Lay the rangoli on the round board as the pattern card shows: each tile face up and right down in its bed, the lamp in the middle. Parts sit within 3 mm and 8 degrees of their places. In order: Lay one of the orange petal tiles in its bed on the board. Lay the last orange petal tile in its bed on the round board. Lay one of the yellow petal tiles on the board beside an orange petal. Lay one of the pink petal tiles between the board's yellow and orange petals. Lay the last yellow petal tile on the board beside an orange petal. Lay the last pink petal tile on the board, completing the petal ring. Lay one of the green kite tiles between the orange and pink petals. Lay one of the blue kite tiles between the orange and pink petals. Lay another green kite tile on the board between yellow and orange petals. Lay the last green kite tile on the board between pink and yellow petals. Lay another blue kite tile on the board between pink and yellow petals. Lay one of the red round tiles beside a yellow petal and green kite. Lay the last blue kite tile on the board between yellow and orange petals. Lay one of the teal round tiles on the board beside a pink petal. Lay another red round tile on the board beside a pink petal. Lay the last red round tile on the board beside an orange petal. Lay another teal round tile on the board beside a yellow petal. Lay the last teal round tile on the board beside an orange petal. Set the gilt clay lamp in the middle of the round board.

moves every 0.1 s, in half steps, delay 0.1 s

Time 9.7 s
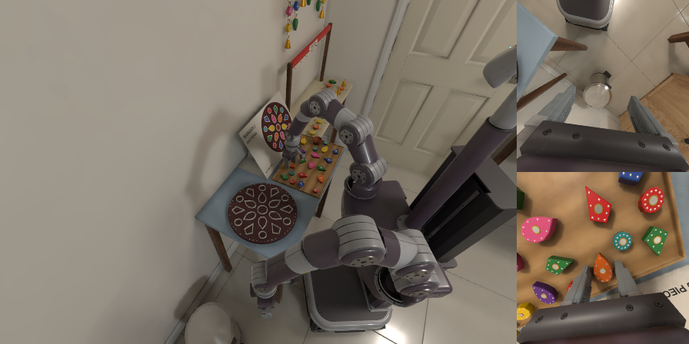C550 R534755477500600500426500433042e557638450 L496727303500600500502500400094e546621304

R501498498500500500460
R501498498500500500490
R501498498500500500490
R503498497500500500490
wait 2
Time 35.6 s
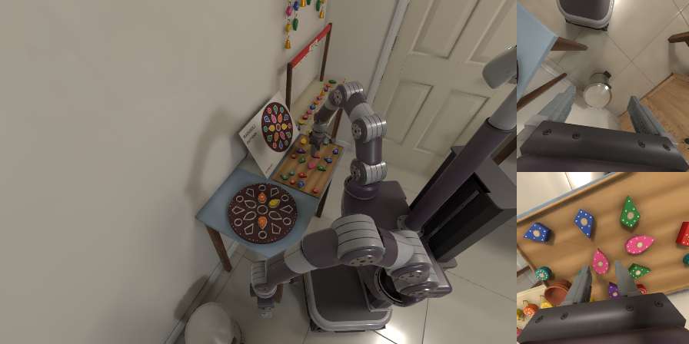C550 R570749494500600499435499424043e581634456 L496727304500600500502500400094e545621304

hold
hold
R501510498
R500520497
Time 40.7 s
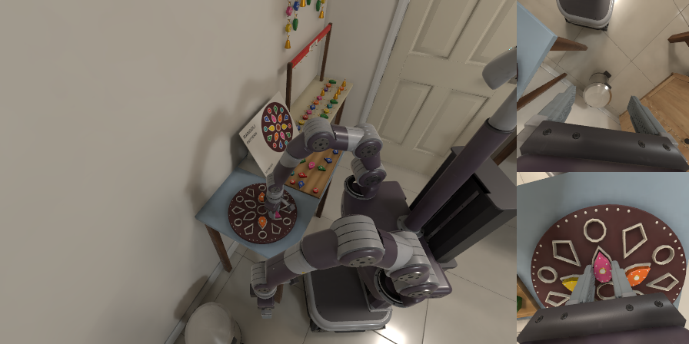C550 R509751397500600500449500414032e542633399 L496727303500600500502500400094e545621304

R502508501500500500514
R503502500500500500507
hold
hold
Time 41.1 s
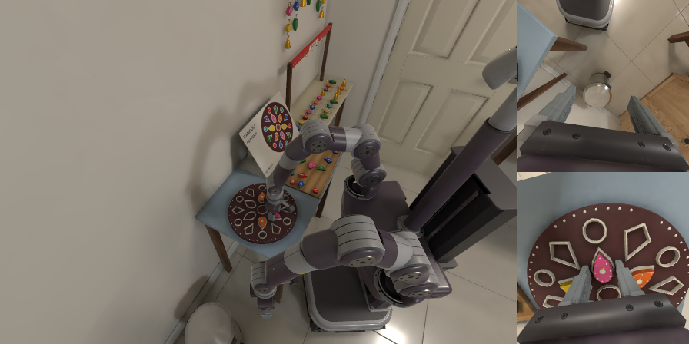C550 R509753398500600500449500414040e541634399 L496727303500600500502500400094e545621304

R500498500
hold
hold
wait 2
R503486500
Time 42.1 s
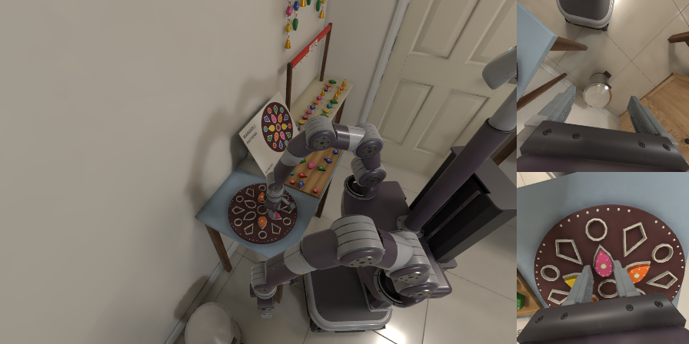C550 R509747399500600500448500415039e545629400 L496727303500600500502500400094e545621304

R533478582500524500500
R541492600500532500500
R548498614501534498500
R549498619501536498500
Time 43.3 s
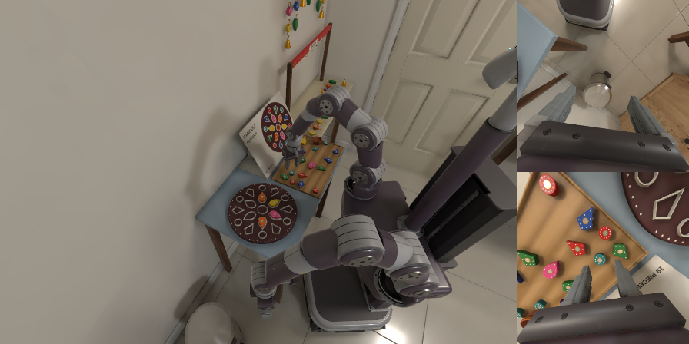C550 R536742468499600499404499470043e564628440 L496727303500600500502500400094e545621304

R551500616503536497500
R550500618503536500500
R549500616503536500500
R549504619503536500500
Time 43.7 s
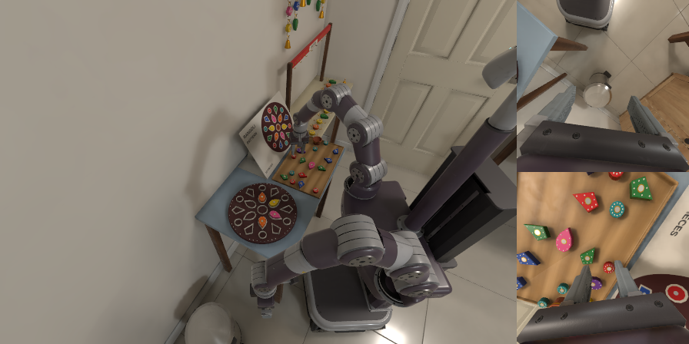C550 R546742493499600499400499497043e570634454 L496727303500600500502500400094e545621304

R549512616503534500500
R545522605503532500500
R538528589501528498500
R528524563503520500500
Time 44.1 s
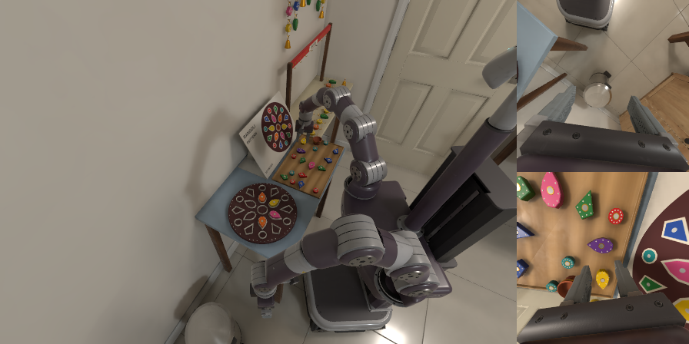C550 R555745517499600499402500521043e574647467 L496727304500600500502500400094e545621304

R518518538503512500500
R509510518
hold
R501498498503500500500
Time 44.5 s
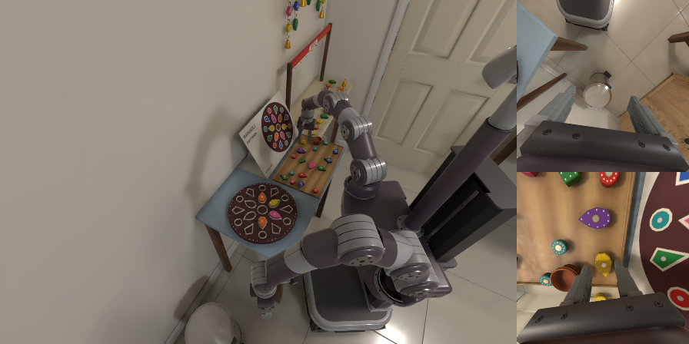C550 R558749524500600499404500529043e576652470 L496727303500600500502500400094e545621304

R501498498
hold
R501500498
R500508497
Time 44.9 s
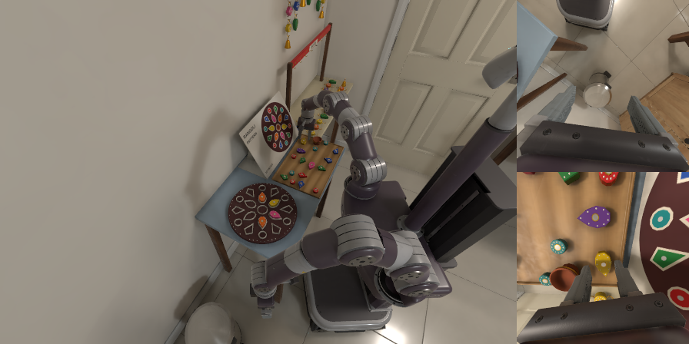C550 R558749524500600500404500529043e576652470 L496727303500600500502500400094e545621304

R500518497500502500500
R500524497
R500526497
R501518498
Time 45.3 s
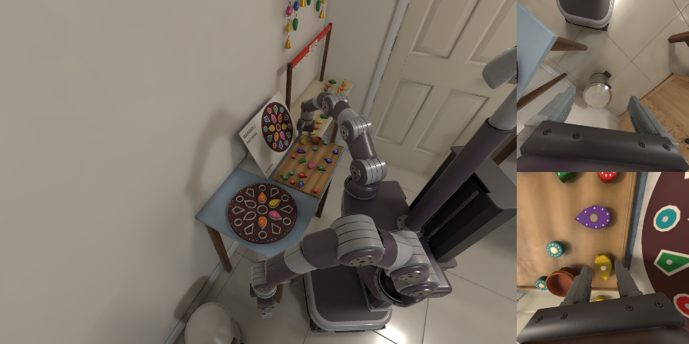C550 R558753524500600500404500529043e575655470 L496727303500600500502500400094e545621304

R501510498
hold
hold
R501498498500500500460
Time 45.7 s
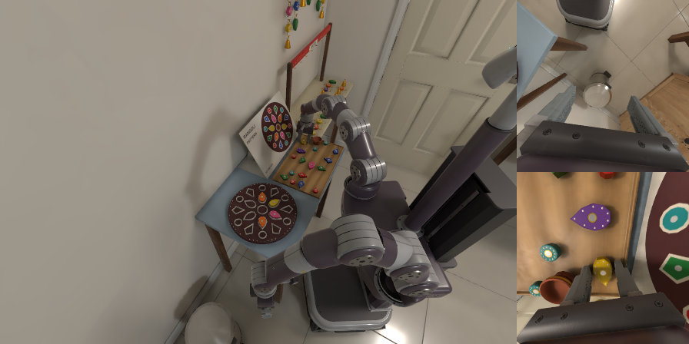C550 R558756524500600500404500529043e575657471 L496727303500600500502500400094e545621304

R501498498500500500460
R501498498500500500468
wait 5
R503498497
hold
hold
hold
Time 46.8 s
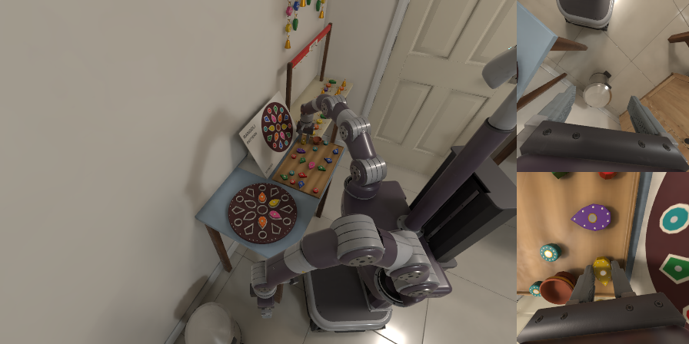C550 R558756524500600500404500529032e575657471 L496727303500600500502500400094e545621304

R501484498
R501468496
R498452490502496501500
R490446478500490500500
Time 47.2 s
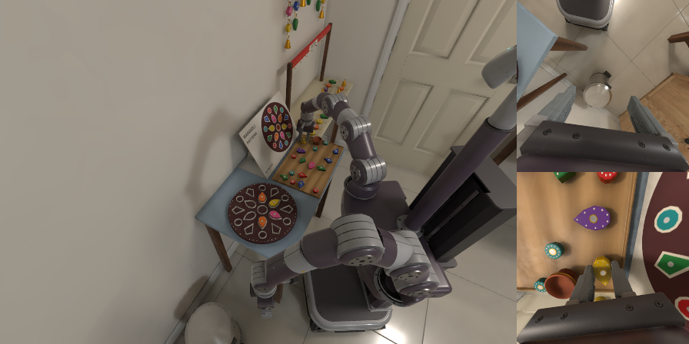C550 R558752524500600500404500529032e575654470 L496727304500600500502500400094e545621304

R475454455500478500500
R460470433500464500500
R447484411498452499500
R439494399497446500500
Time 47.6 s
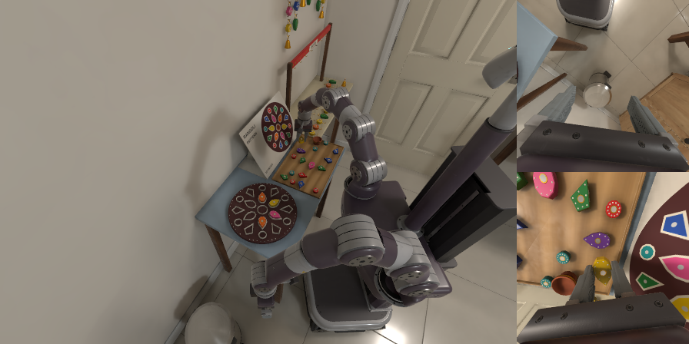C550 R551744513500600501400500509032e572644463 L496727303500600500502500400094e545621304

R435498394497442500500
R435498391497442500500
R435498391499442502500
R433498389499442502500
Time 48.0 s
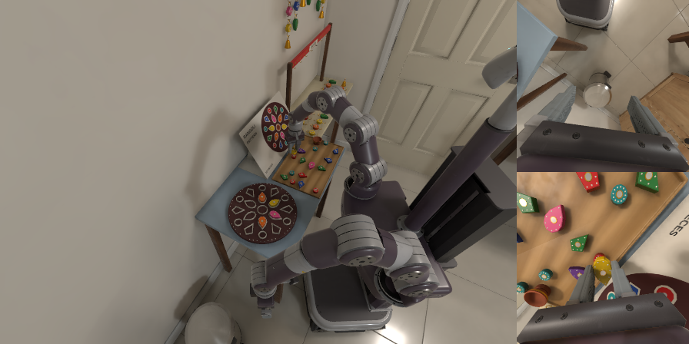C550 R537744490500600501406500467032e564636452 L496727303500600500502500400094e545621304

R433498389500440500500
R433498389498440499500
R435498388497440500500
R433498389499442502500
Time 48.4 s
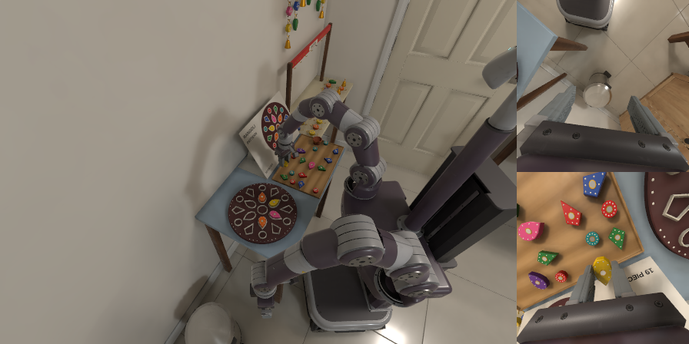C550 R523744467501600501429501430032e556632439 L496727303500600500502500400094e545621304

R432498388499440502500
R435498388497440500500
R435498391497442500500
R433498389499442502500
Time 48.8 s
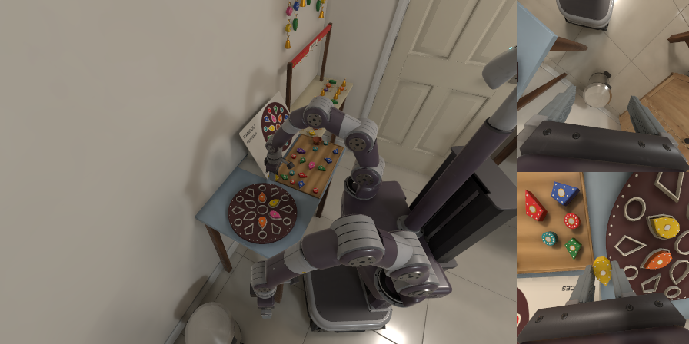C550 R509744444500600501465501406032e548631426 L496727303500600500502500400094e545621304

R433498389499440502500
R433498389499440502500
R433502389497442500500
R433504389497442500500
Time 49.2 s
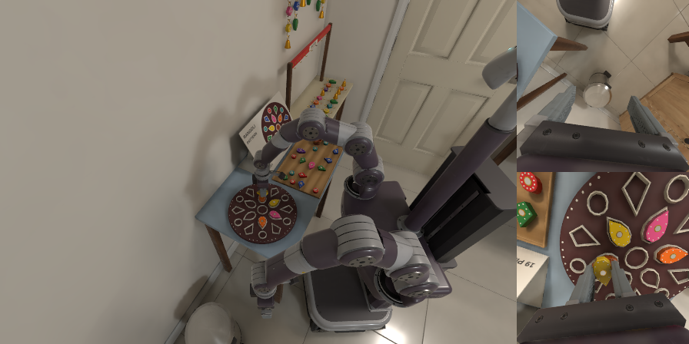C550 R494744420500600501508501400032e540633413 L496727303500600500502500400094e545621304

R439510402499446502500
R448516415499454502500
R465516439499468502500
R478510464499480502500
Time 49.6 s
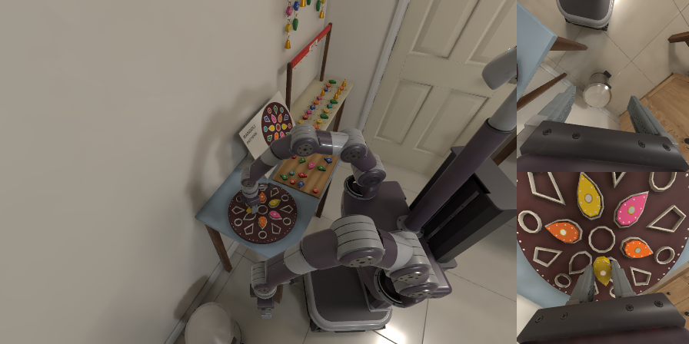C550 R482746401501600501543500410032e533639402 L496727303500600500502500400094e545621304

R490504484499490502500
hold
R501498498
hold
R501500498
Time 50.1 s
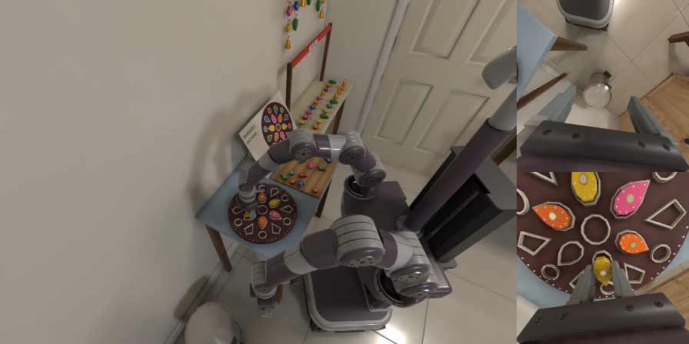C550 R480748397500600500549500413032e531642399 L496727303500600500502500400094e545621304

R500508500
R502514501
R502516501
R503516500
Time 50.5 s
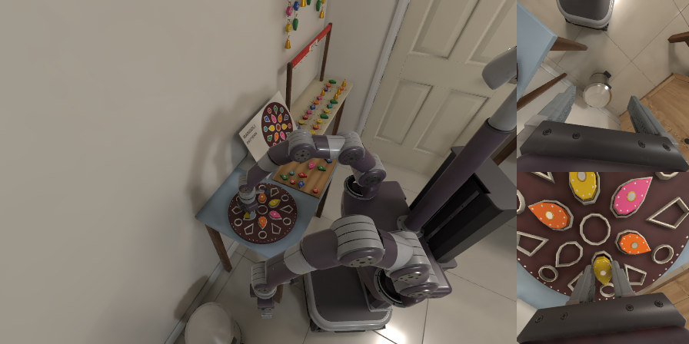C550 R480750398500600500549500413032e530644399 L496727303500600500502500400094e545621304

R503512500
R502508501500500500514
R502502501500500500507
hold
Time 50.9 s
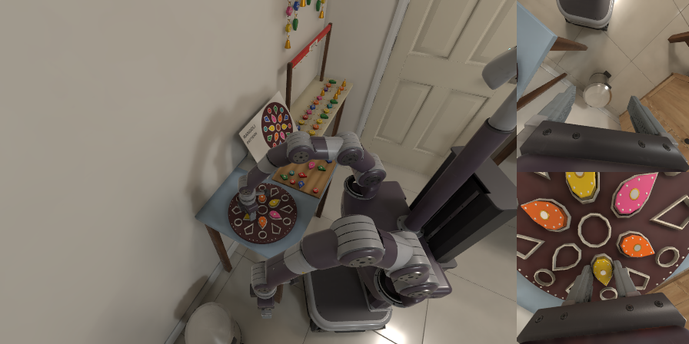C550 R480753398500600500549500413045e529645399 L496727303500600500502500400094e545621304

hold
hold
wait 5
R502486501
R503470503
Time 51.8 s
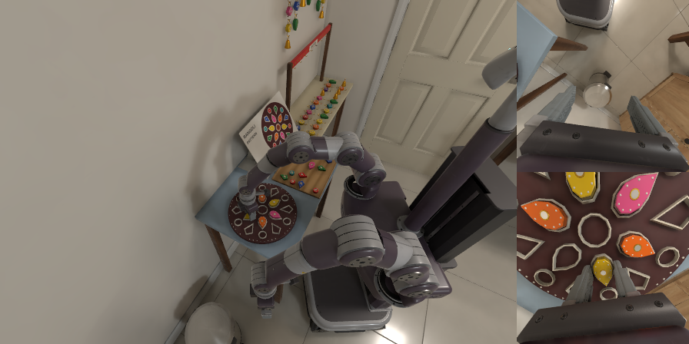C550 R480752398500600500549500413039e529645399 L496727303500600500502500400094e545621304

R514458512500498500500
R528458523500494500500
R548468543500490500500
R568484562500488500500
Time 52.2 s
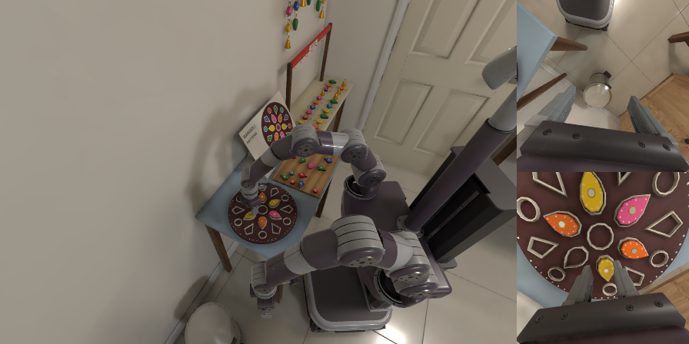C550 R484744401500600500552500414039e533639401 L496727303500600500502500400094e545621304

R585494576500486500500
R594498587501482498500
R599498591501482498500
R599498591501482498500
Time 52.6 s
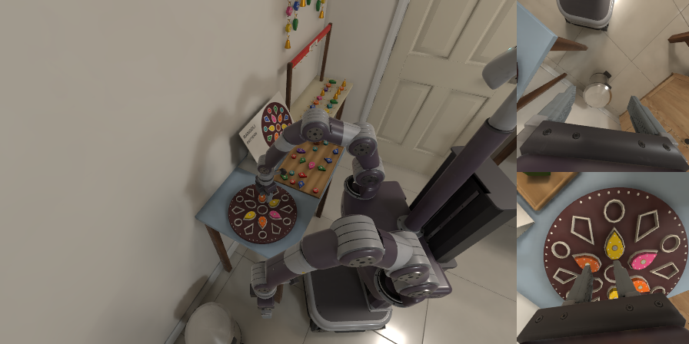C550 R502743418499600500561500421039e542631409 L496727303500600500502500400094e545621304

R597498589501482498500
R597500589501482498500
R600500589503482497500
R599500591504482498500
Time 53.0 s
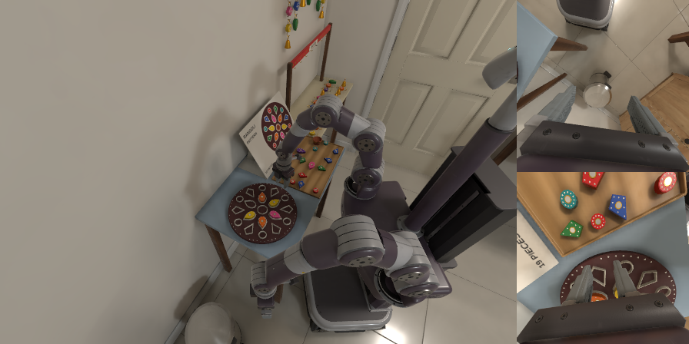C550 R523743437499600499571500430039e553626421 L496727303500600500502500400094e545621304

R599500591504482498500
R602498590503482497500
R600502589503482497500
R599508591503482497500
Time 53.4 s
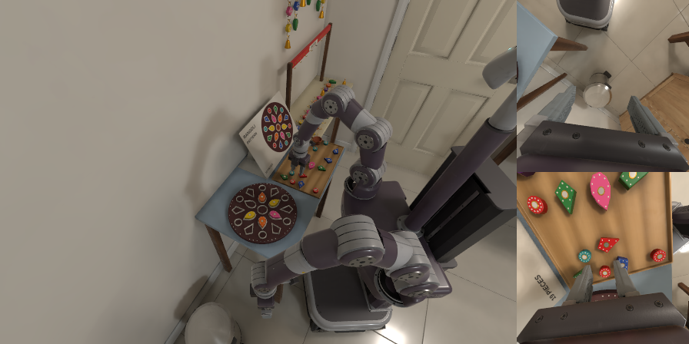C550 R543743456499600499580500440039e564624432 L496727303500600500502500400094e545621304

R591516584503484497500
R579522571503486497500
R557520550503490500500
R534514531503494500500
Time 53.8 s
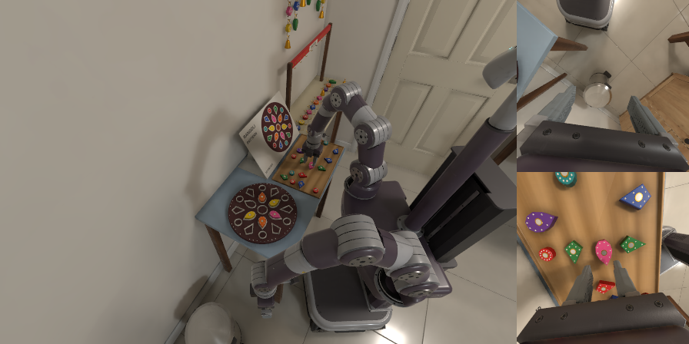C550 R561748474499600499586500450039e576628446 L496727304500600500502500400094e545621304

R518508515
hold
hold
hold
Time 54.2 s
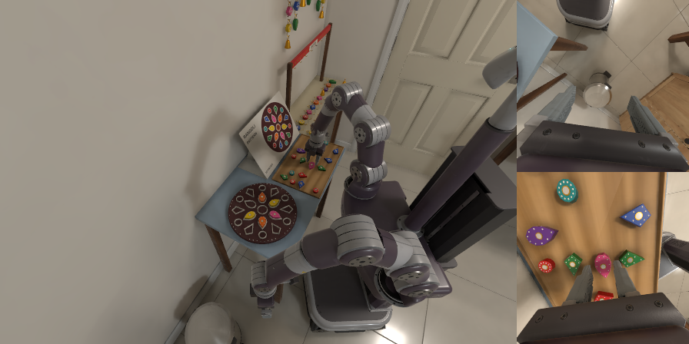C550 R563749476499600500587500451039e576629447 L496727303500600500502500400094e545621304

hold
R503508497
R501518496
R500524497
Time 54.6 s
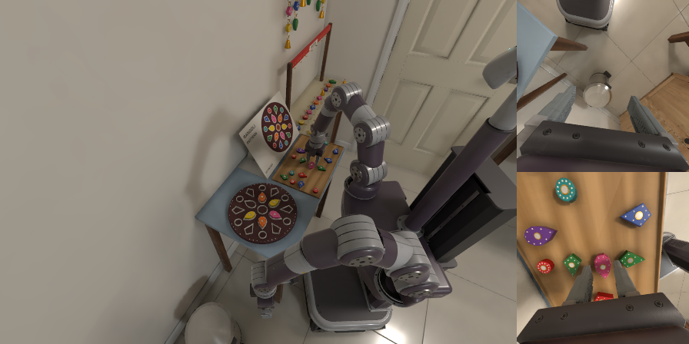C550 R563751475500600500587500451039e576630448 L496727303500600500502500400094e545621304

R501524498
R501518498
R503508500
R503502500
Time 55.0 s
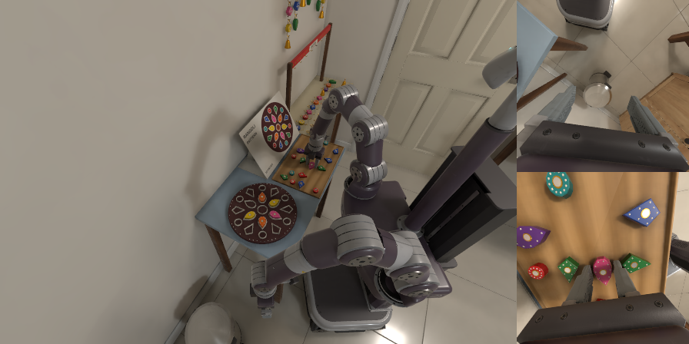C550 R563755475500600500587500451039e575634450 L496727303500600500502500400094e545621304

hold
hold
R501498498500500500461
hold
hold
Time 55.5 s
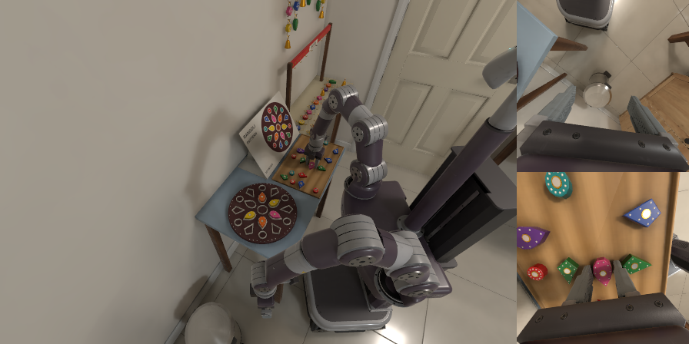C550 R563756475500600500587500451032e575634450 L496727303500600500502500400094e545621304

hold
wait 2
R501484498
R500468497
R495454493500504500500
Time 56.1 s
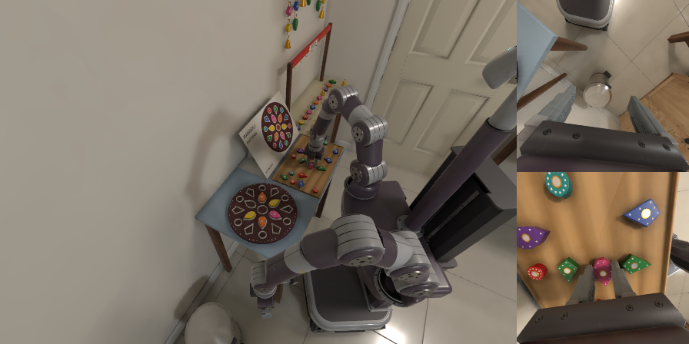C550 R563755475500600500587500451032e575633450 L496727303500600500502500400094e545621304

R486448486500510500500
R465456470500520500500
R445472457500530500500
R425486443499540502500
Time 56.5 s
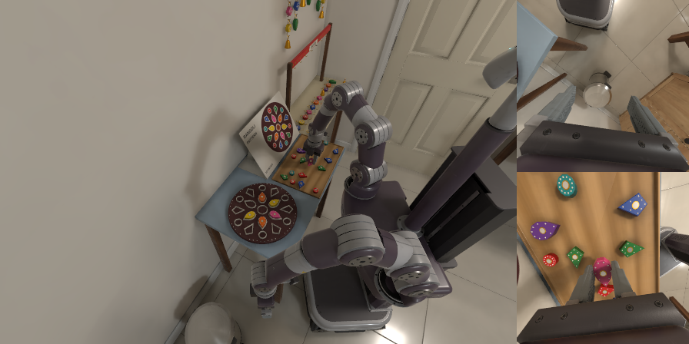C550 R559745472500600501583500444032e574626443 L496727303500600500502500400094e545621304

R412496434497548503500
R407498430497550503500
R407498427497552503500
R407500427497552503500
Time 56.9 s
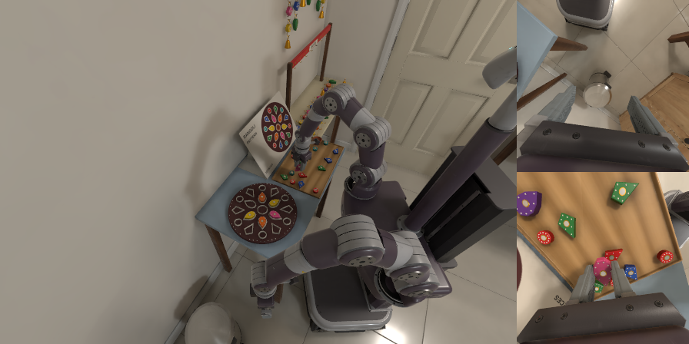C550 R542743460500600501560501420032e564625435 L496727303500600500502500400094e545621304

R404500425497554503500
R401498425497554503500
R400498424497554503500
R396498421497556503500
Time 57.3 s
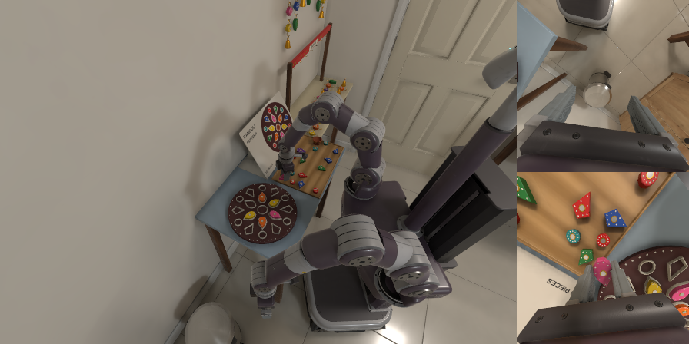C550 R521743444500600501525501403032e553627426 L496727303500600500502500400094e545621304

R399500421497556503500
R398502420497558503500
R400506424497556503500
R406510429497552503500
